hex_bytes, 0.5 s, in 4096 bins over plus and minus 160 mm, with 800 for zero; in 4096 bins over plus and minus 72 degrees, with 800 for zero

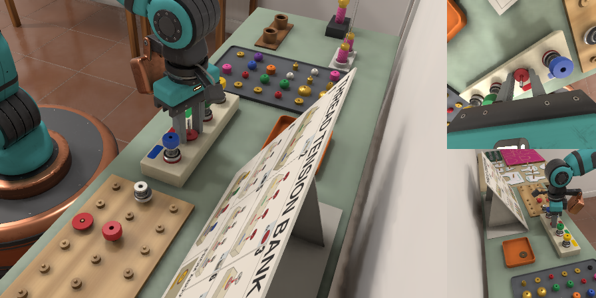R -51 488 576, 0 100 0, -69 0 -72, 31. Camera 536, 2 68 73, 100 -2 0

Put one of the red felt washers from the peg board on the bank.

7FB80580380080080095A
